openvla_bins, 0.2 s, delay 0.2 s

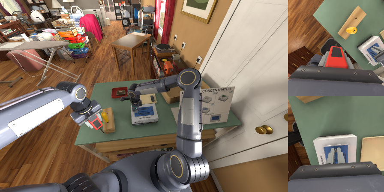R -63 116 758, -1 67 74, -11 -74 67, 8. L -252 136 499, 0 68 74, 66 -56 51, 42. Base. Camera 737, 0 -68 -74

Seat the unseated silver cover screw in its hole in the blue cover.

128 128 127 127 128 128 70 128 128 128 128 128 128 66 128 128 128
